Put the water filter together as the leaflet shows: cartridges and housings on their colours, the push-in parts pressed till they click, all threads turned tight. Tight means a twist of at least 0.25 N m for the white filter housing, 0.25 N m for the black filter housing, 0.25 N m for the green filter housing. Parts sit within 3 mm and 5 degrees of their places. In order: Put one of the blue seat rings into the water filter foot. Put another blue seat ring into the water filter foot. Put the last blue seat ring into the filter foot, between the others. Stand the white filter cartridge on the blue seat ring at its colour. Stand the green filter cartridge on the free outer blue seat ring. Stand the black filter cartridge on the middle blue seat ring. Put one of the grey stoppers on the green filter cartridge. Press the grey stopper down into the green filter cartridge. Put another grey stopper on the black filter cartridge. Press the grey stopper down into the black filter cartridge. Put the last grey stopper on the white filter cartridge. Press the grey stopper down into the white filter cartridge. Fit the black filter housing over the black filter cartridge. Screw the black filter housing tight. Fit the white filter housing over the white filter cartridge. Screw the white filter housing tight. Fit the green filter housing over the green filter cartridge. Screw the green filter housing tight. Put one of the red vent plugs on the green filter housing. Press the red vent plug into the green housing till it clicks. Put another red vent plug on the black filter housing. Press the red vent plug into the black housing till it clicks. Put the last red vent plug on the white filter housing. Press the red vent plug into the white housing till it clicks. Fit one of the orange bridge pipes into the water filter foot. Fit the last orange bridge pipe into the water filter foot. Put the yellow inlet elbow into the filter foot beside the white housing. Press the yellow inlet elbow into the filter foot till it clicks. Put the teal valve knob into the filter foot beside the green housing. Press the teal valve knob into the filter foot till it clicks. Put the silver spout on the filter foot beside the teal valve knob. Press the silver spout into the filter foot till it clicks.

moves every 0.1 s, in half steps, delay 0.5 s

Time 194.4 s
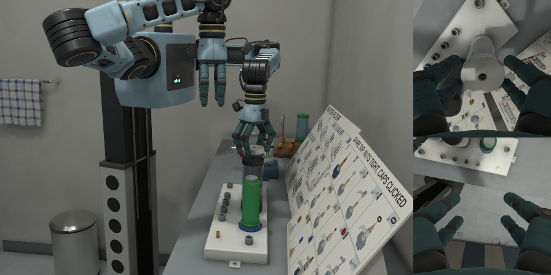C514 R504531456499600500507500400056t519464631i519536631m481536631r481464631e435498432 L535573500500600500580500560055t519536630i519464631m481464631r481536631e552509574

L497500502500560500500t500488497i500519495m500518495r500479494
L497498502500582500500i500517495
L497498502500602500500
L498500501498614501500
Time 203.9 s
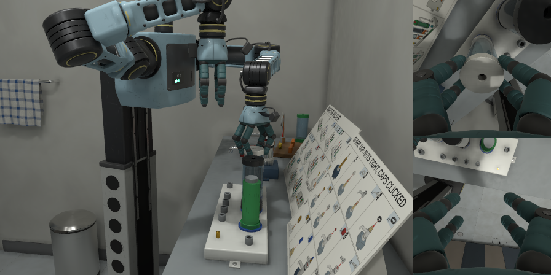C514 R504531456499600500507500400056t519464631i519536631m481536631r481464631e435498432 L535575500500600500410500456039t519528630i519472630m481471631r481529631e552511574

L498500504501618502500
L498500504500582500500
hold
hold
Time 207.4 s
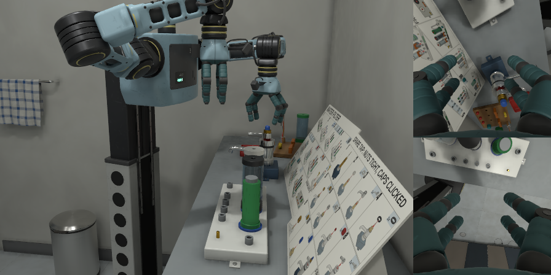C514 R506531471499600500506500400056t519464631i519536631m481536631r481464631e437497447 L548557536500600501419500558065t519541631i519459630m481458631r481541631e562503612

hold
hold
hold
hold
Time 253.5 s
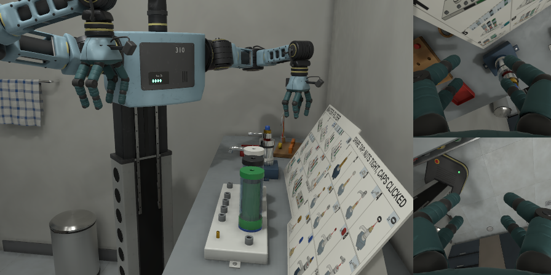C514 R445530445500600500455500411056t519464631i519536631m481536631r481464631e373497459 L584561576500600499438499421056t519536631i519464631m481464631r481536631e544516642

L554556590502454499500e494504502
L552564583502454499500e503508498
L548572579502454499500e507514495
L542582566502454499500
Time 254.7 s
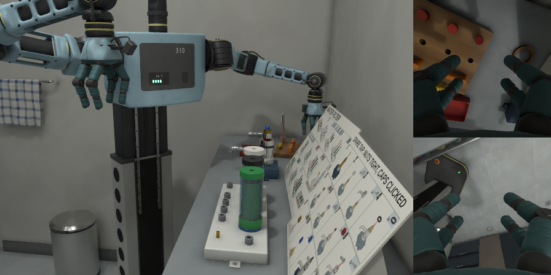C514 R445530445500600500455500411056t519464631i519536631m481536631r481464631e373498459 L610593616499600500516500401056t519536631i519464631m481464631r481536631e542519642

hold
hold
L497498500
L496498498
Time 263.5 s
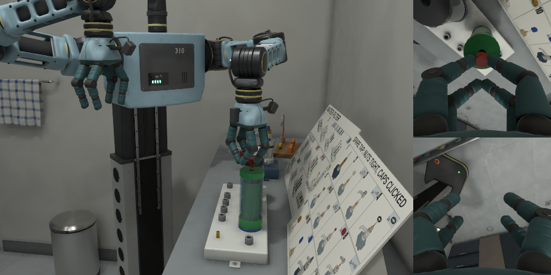C514 R445531445500600500455500411056t519464631i519536631m481536631r481464631e373498459 L525566450500600500560500420012t518513631i519485631m481494628r481506628e547503524

hold
hold
Lt500492497i500512496m500504498r500495498
Lt500497499i500504499m500502499r500498499
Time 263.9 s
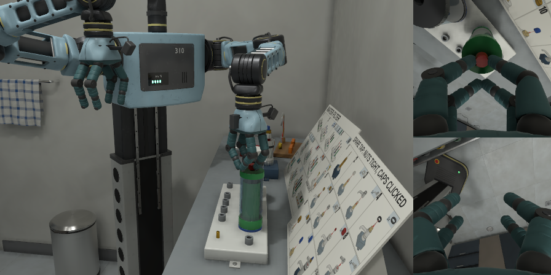C514 R445531445500600500455500411056t519464631i519536631m481536631r481464631e373498459 L525569450500600500560500420012t518514632i519485631m481494628r481506628e547505523

Lt500501500i500499500m500499500r500501500
L501496504t500503500i500497500m500497500r500503500
L501480504t500505500i500495499m500495500r500505500
L497466507t500508499i500492499m500490501r500510501
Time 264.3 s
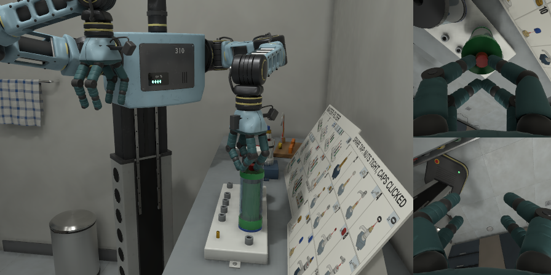C514 R445531445500600500455500411056t519464631i519536631m481536631r481464631e373498459 L525569450500600500560500420012t518514632i519485631m481494628r481506628e547505523

L487468519t500505499i500496500m500490502r500510502
L477480533i500499500m500492502r500509502
L479496532m500495502
L489506520t500499500m500497501
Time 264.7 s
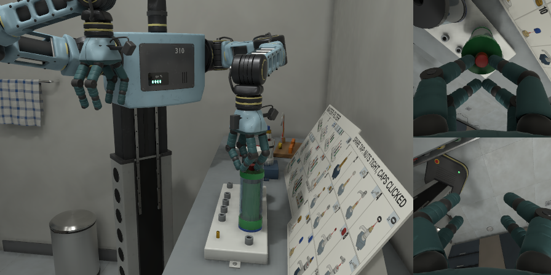C514 R445531445500600500455500411056t519464631i519536631m481536631r481464631e373498459 L525568450500600500560500420019t518517632i519482631m481491628r481509628e547505524

L497516507m500498501r500502501
L500522503
L500528503
L500530503m500499500
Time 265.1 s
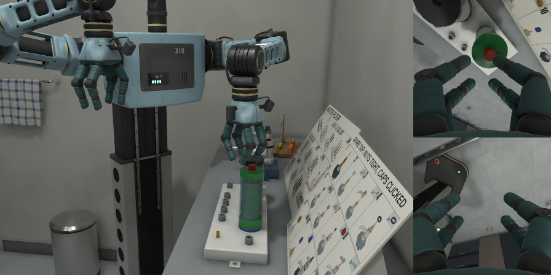C514 R445531445500600501455500411056t519464631i519536631m481536631r481464631e373498459 L522564453500600500560500420028t518522631i519478631m481482630r481518630e549503525

L499534506t500501501
hold
L501518504t500501503
L501504504t500501503
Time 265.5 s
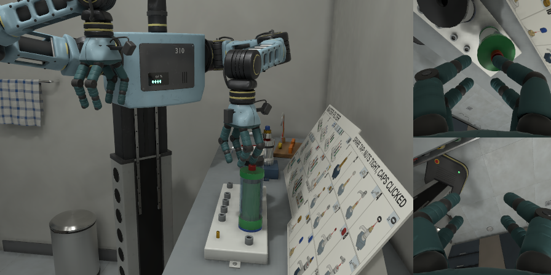C514 R445530445500600500455500411056t519464631i519536631m481536631r481464631e373498459 L522567454500600499560499420026t519520630i519478631m481480631r481521631e550503526

L501488504
L501474504t500502503
L501474504
Lt500500499
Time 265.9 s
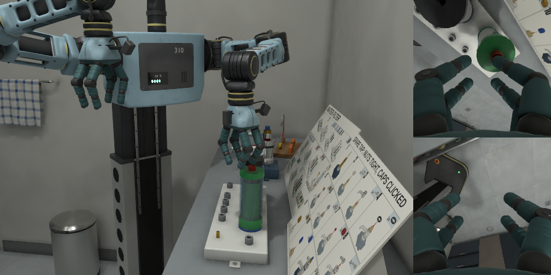C514 R444530445500600500455500411056t519464631i519536631m481536631r481464631e373498459 L522567454503600498560497420026t518520629i519478631m481479631r481521631e550503525

hold
hold
hold
hold
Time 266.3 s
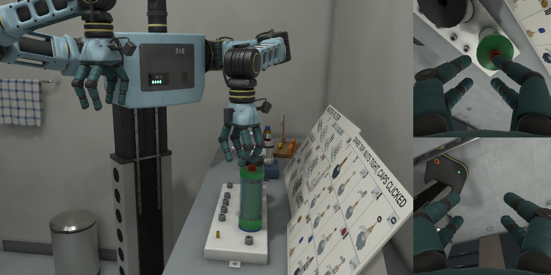C514 R445531444500600501455500411056t519464631i519536631m481536631r481464631e373498459 L522565454501600500560499420027t518522633i519478631m481479631r481521631e550503526

hold
L506480523
L518464546
L531458579
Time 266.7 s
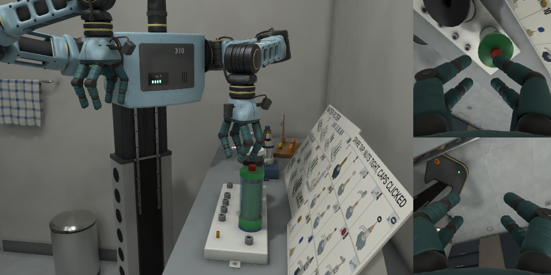C514 R445530445500600500455500411056t519464631i519536631m481536631r481464631e373498459 L522564455500600500560500420027t518521631i519478631m481479631r481521631e550502526

L543466602500498500500
L550476616
L553482620
L552490622503498500500
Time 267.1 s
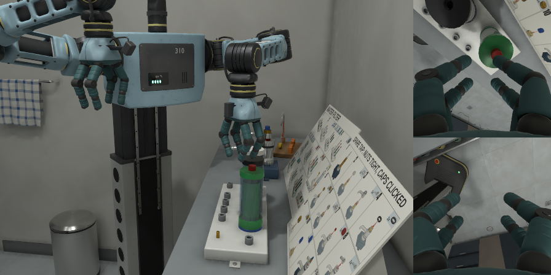C514 R445531445500600501455500411056t519464631i519536631m481536631r481464631e373498459 L523561457500600500560500420027t518521631i519478631m481479631r481521631e553500528

L552492622
L552496622503498500500
L555498623
L555502623503498500500
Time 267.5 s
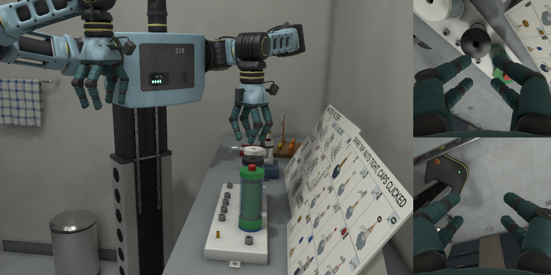C514 R445530445500600501455500411056t519464631i519536631m481536631r481464631e373498459 L531556476500600499560499420027t518521631i519478631m481479631r481521631e567497544

L555504623e517510635
L554506621503498500500
L555506620
L555508620503498500500
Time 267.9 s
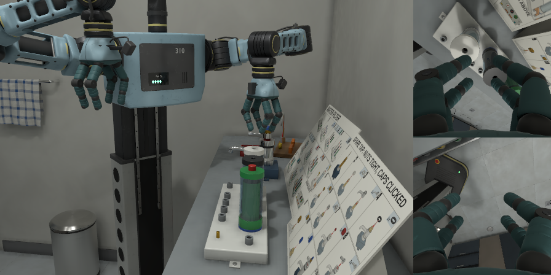C514 R445531445500600501455500411056t519464631i519536631m481536631r481464631e373498459 L540555494500600499561499421027t518521631i519478631m481479631r481521631e575497560

L558508620
L557510619502498499500
L557512619502498499500
L557514619
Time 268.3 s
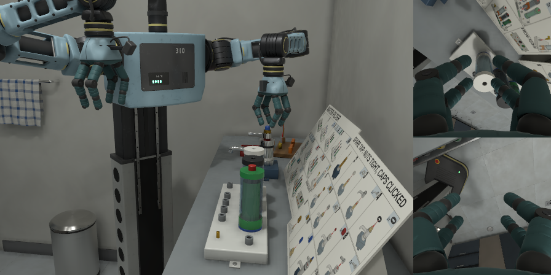C514 R445530445500600501455500411056t519464631i519536631m481536631r481464631e373498459 L551556518500600499562499422027t518521631i519478631m481479631r481521631e579501591

L559516618503498500500
L560518617e414540593
L560518617502498499500e411538578
L560520617502498499500e413536564
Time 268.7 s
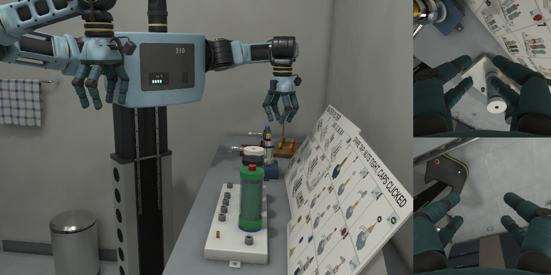C514 R445530445500600501455500411056t519464631i519536631m481536631r481464631e373498459 L562558539500600499563499423027t518521631i519478631m481479631r481521631e571508616

L562522615
L562526615503498498500
L562526613e437512532
L562528613503498498500e447508525
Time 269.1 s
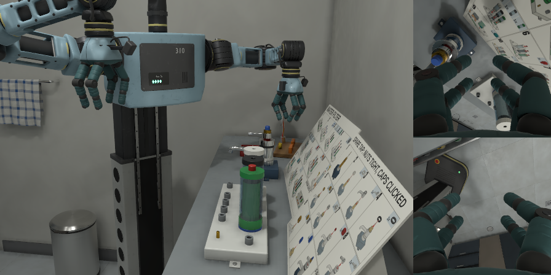C514 R445530445500600501455500411056t519464631i519536631m481536631r481464631e373498459 L573561559499600499564499423027t518521631i519478631m481479631r481521631e555515634

L564532611502498499500e458508517
L564536611502498499500e469504512
L566538610502498499500e479504508
L565542609e492500503
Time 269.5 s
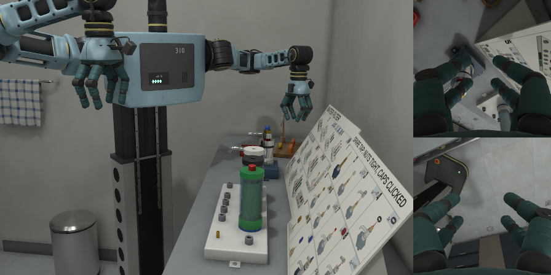C514 R445530445500600500455500411056t519464631i519536631m481536631r481464631e373498459 L585565579499600499565500424027t518521631i519478631m481479631r481521631e542519642

L565548606502498499500e500502500
L564556601e509502496
L562562598503498498500e519504492
L557572587503498498500
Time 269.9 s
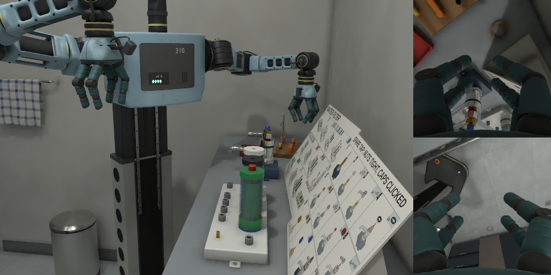C514 R445530445500600500455500411056t519464631i519536631m481536631r481464631e373498459 L596571599499600499566500425027t518521631i519478631m481479631r481521631e536520645

L550580575
L534578552
L520566532502498496500
L509540516e505512494
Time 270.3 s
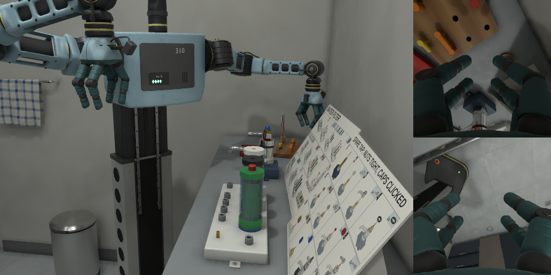C514 R445530445500600500455500411056t519464631i519536631m481536631r481464631e373498459 L608581616499600499567500426027t518521631i519478631m481479631r481521631e538521644

Le500510497
L500502503
L497500502
hold
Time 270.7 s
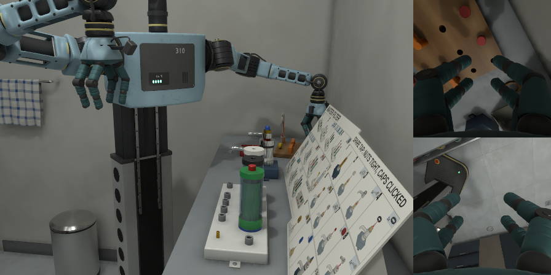C514 R445530445500600500455500411056t519464631i519536631m481536631r481464631e373498459 L615593626498600499567501426027t518521631i519478631m481479631r481521631e542521642

hold
hold
L496498498
hold
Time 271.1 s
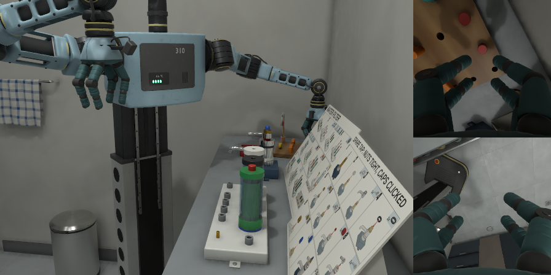C514 R445530445500600500455500411056t519464631i519536631m481536631r481464631e373498459 L616597627500600500568500427027t518521631i519478631m481479631r481521631e543523641

L496500498
hold
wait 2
L498516501
L498534501
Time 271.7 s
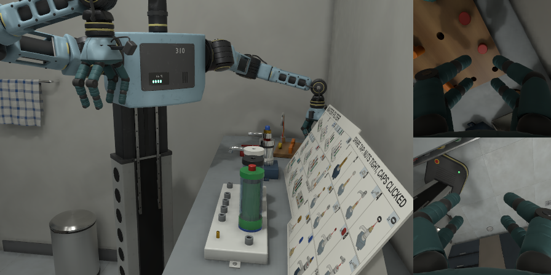C514 R445530445499600500455500411056t519464631i519536631m481536631r481464631e373498459 L616597627500600500568500427027t518521631i519478631m481479631r481521631e543523641

L498548501
L498552501
L499544498
L497532500
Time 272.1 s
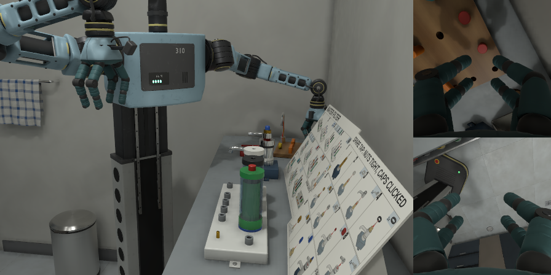C514 R445530445500600500455500411056t519464631i519536631m481536631r481464631e373498459 L616598627500600500568500427027t518521631i519478631m481479631r481521631e543523641

L498518501499502498500
hold
hold
L497498500500500500500
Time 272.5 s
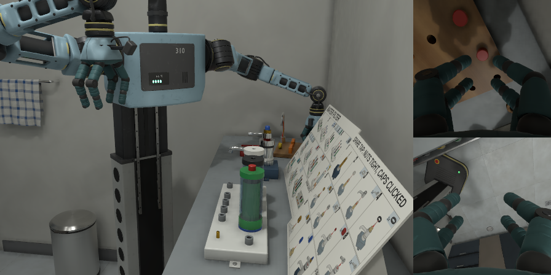C514 R445530445500600500455500411056t519464631i519536631m481536631r481464631e373498459 L616606627500600500568500427027t518521631i519478631m481479631r481521631e545524640

hold
Lt500495500i500504500m500505500r500494500
hold
Lt500495500i500504500m500505500r500494500e497508500
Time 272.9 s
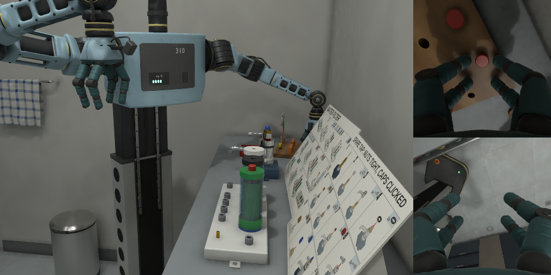C514 R445530445500600500455500411056t519464631i519536631m481536631r481464631e373498459 L616609627500600500567500426027t518521631i519478631m481479631r481521631e546524639

Lt500495500i500504500m500505500r500494500
Lt500495500i500504500m500505500r500494500
Lt500495500i500504500m500505500
Lt500498499i500502499m500502499r500497499
Lt500495498i500508497m500506497r500493497
L496498501t500492496i500514494m500511495r500489494
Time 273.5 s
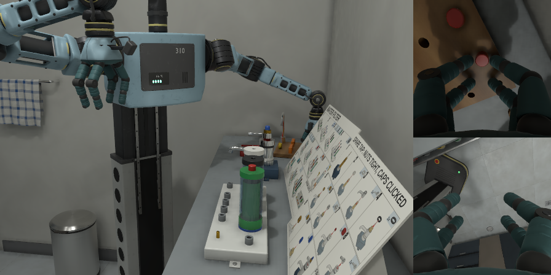C514 R445530445499600500455500411056t519464631i519536631m481536631r481464631e373498459 L616609627500600500567500426018t518516631i519482631m481484631r481515631e546525639

L497486500t500491496i500515494m500511495r500488494
L497470500t500490496i500516494m500509496
L496450498
L491432491
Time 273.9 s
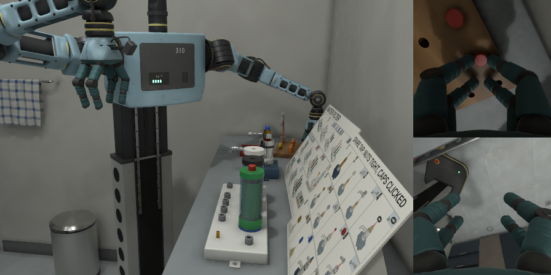C514 R445530445500600500455500411056t519464631i519536631m481536631r481464631e373498459 L616609627500600500567500426015t518514632i519483631m481488631r481510631e546525639

L479414473e469486519
L466402455e463488521
L452400436500502500500e462490519
L443408420e467490516
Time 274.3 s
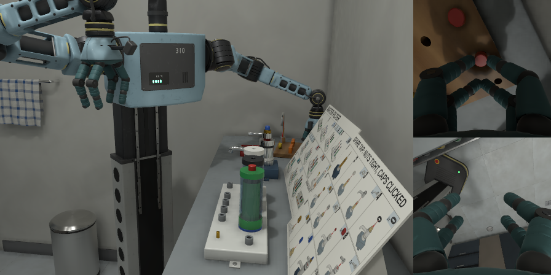C514 R445530445499600500455500411056t519464631i519536631m481536631r481464631e373498459 L616606627500600500567500426012t518513631i519484631m481493628r481505628e545524640

L438422409e478492511
L434432402500502503500e487494506
L430442398e497496502
L431448395e506498498
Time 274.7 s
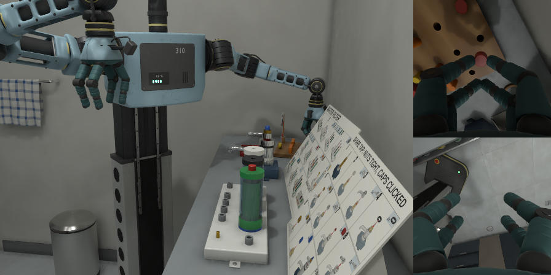C514 R445530445499600500455500411056t519464631i519536631m481536631r481464631e373498459 L613593623500600500567500426012t518513631i519484631m481493628r481505628e540522643

L431454392498502501500e520500491
L430458390498504501500e529494489
L430462388e543494482
L429466386e558492471
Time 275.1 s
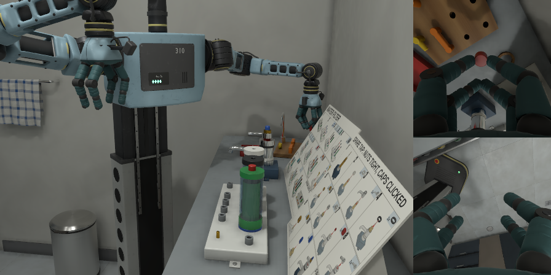C514 R445530445499600500455500411056t519464631i519536631m481536631r481464631e373498459 L601577605501600500566500425012t518513631i519484631m481493628r481505628e535520645

L431468385e569488463
L431472385498502501500e578484455
L431474385e586478442
L431476385e591474428
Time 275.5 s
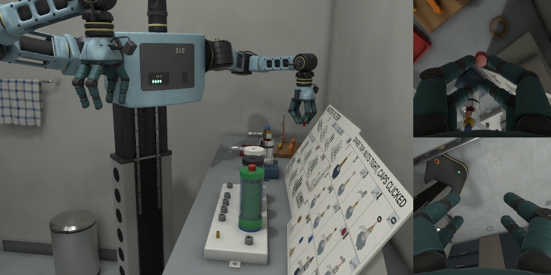C514 R445530445499600500455500411056t519464631i519536631m481536631r481464631e373498459 L589569586501600501565500424012t518513631i519484631m481493628r481505628e540519643

L431478382498502504500
L431480382
L431482382498502501500
L431484382498502501500
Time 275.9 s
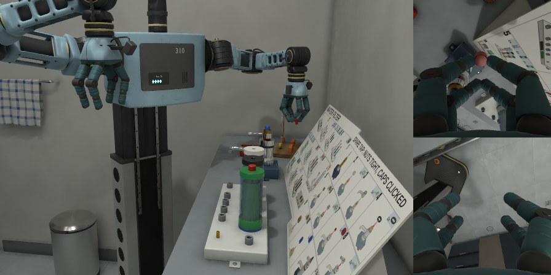C514 R445530445499600500455500411056t519464631i519536631m481536631r481464631e373498459 L578564568501600501565500424012t518513631i519484631m481493628r481505628e549517638

L433486381
L433488381497502502500
L435490380
L435492380498504501500e514464350
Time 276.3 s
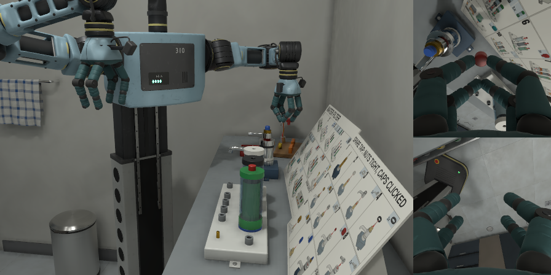C514 R445530445499600500455500411056t519464631i519536631m481536631r481464631e373498459 L566560547500600501564500423012t518513631i519484631m481493628r481505628e566511623

L436494379e499464354
L436496379
L436500379
L436502379496502501500
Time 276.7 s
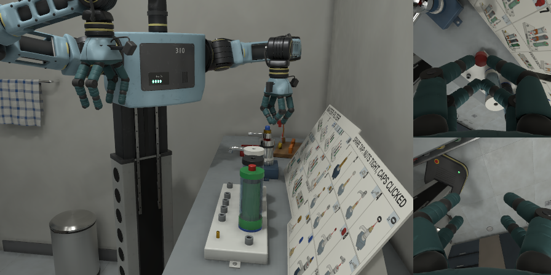C514 R445530445499600500455500411056t519464631i519536631m481536631r481464631e373498459 L554558526500600501563501422012t518513631i519484631m481493628r481505628e577503599

L439508379
L442514384
L451524403497502500500
L464530428
